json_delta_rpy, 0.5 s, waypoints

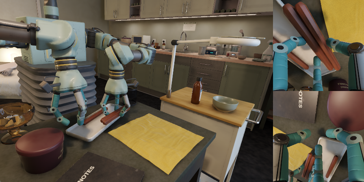R 517 -151 869, 21 0 -98, -98 1 -21, 37, tips 0 -27 146, 23 13 146, -23 13 146. L 468 50 812, -1 1 -100, 97 24 -1, 49, tips 0 26 146, 29 -21 148, -29 -21 148. Base. Camera 940 -354 1114, -63 71 -31, 73 68 5

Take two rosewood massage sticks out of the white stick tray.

{"right": {"position": {"x": -0.2, "y": -0.2, "z": 0.0}, "thumb": {"thumb_x": 0.0, "thumb_y": -0.2, "thumb_z": 0.1}, "index": {"index_x": 0.3, "index_y": 0.3, "index_z": 0.1}, "middle": {"middle_x": -0.3, "middle_y": 0.3, "middle_z": 0.1}}, "left": {"position": {"x": 123.7, "y": 52.2, "z": 0.4}, "rotation": {"roll": -0.2, "pitch": -0.5, "yaw": -11.6}, "grip": 0.24, "thumb": {"thumb_x": 0.0, "thumb_y": -12.0, "thumb_z": -4.2}, "index": {"index_x": -3.9, "index_y": 7.5, "index_z": -1.3}, "middle": {"middle_x": 3.4, "middle_y": 7.6, "middle_z": -1.2}}}
